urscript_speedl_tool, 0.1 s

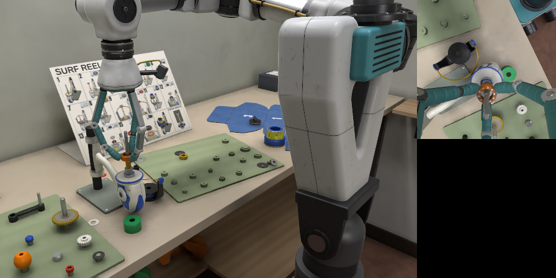R -170 335 703, 0 100 0, -24 0 -97, 23, tips 0 -18 199, 16 9 200, -15 9 200. Camera 486, 0 39 92, 100 -1 0

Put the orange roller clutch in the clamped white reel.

speedl(in_tool([0.000, 0.000, 0.052, 0.00, 0.00, 0.00]), a=5)
rq_move(243)
set_thumb([0.000, 0.000, 0.000])
set_index([0.000, 0.000, 0.000])
set_middle([0.000, 0.000, 0.000])
